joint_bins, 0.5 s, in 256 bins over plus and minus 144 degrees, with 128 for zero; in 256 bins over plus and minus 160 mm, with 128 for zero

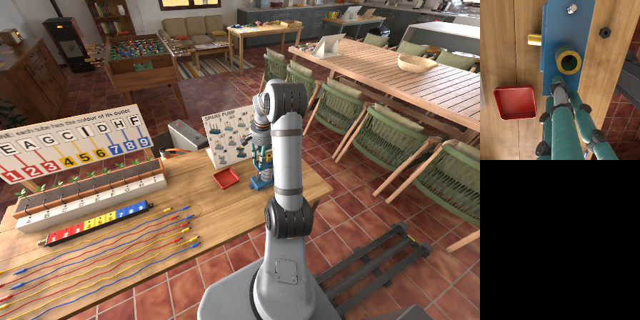R joints 36 -16 28 98 -17 62 5, 540 -221 176, 0 -1 -100, -66 -75 1, 26. Torso joints 789. Camera 14 133 807, 64 -31 -70, -44 -90 0

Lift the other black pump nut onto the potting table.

135 119 129 126 128 129 73 44 128
